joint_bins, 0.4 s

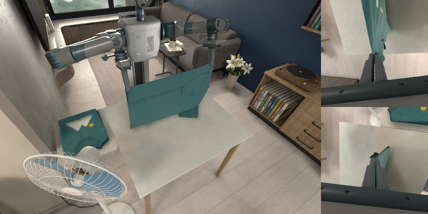R joints 99 60 -75 126 -89 99 -24, 533 -305 372, 30 0 -96, -96 0 -30, 4. L joints 100 62 -76 125 91 -98 -28, 536 322 375, 31 0 -95, -95 1 -31, 4. Torso joints 701. Base. Camera 1283 -526 968, -62 37 -70, 48 87 3

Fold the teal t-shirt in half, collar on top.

138 118 135 106 125 133 114 0 138 117 135 106 125 122 116 4 128 128 128 128
